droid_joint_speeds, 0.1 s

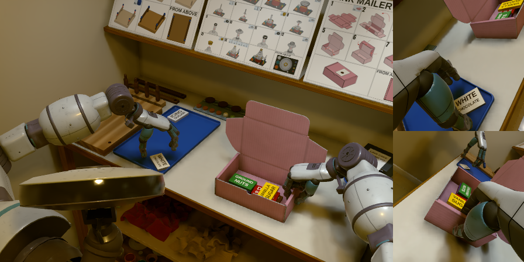R joints 115 46 -75 79 121 -73 -63, 819 -177 867, 0 15 -99, -2 99 15, 0, tips 21 51 154, 24 76 154, 9 56 78. L joints 102 65 -56 105 81 -67 3, 769 325 892, 0 0 -100, -83 55 0, 88, tips 21 -4 153, 30 -112 154, 6 -113 154. Torso joints 281. Base. Camera -223 -468 1852, 69 44 -57, 54 -84 0

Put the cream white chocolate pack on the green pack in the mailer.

[0.00, 0.00, 0.00, 0.00, 0.00, 0.00, 0.00, 1.00, 0.000, 0.000, 0.000, 0.000, 0.000, 0.000, 0.000, 0.000, 0.000, -0.01, -0.01, 0.00, -0.03, 0.00, 0.01, -0.02, 0.30, 0.000, -0.033, 0.000, -0.010, 0.052, 0.000, 0.000, 0.035, 0.000, 0.000, 0.000, 0.000, 0.00]
